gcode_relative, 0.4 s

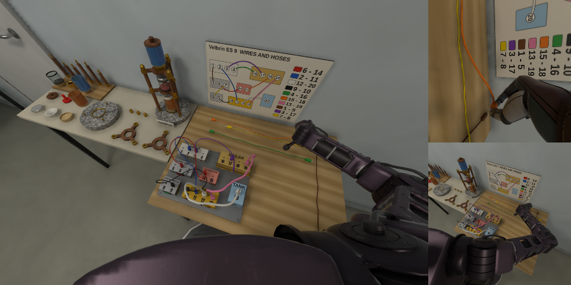R 490 -446 76, -2 -66 -75, 100 -3 0, 2, tips 14 28 104, 14 47 106, 5 38 53, -8 35 48, -18 34 43. Base. Head -5 57. Camera 120 -9 646, 54 -4 -84, -8 -100 0

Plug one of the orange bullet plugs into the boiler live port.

G91 G1 X-3.6 Y36.8 Z59.9 A11.0 B0.0 C11.1 S0.5
M100 (thumb) -1.2 -0.7 0.3
M100 (ring) -0.9 0.9 -0.7
M100 (little) -0.3 1.0 -1.0
